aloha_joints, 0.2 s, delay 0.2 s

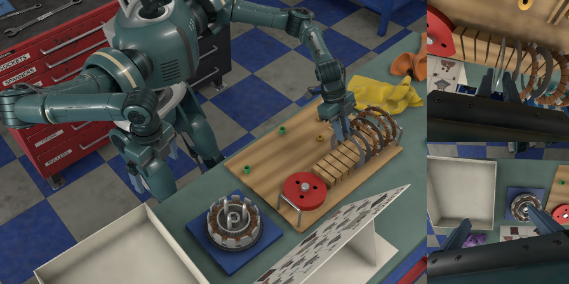R joints -7 118 26 105 -58 99 -155, 360 -389 1187, 0 0 -100, 0 100 0, 110. L joints 78 30 -74 82 64 -78 36, 615 129 989, 41 -10 -91, 25 97 0, 20. Torso joints 416. Base. Camera 902 -828 2032, -43 51 -74, 81 59 -6
[1.366, 0.521, -1.299, 1.431, 1.117, -1.357, 0.628, 0.18, -0.119, 2.054, 0.452, 1.828, -1.021, 1.721, -2.701, 1.00, 0.416, 0.000, 0.000, 0.000]

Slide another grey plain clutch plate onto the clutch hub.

[1.365, 0.521, -1.301, 1.432, 1.115, -1.353, 0.629, 0.00, -0.120, 2.053, 0.451, 1.828, -1.021, 1.720, -2.702, 1.00, 0.416, 0.000, 0.000, 0.000]
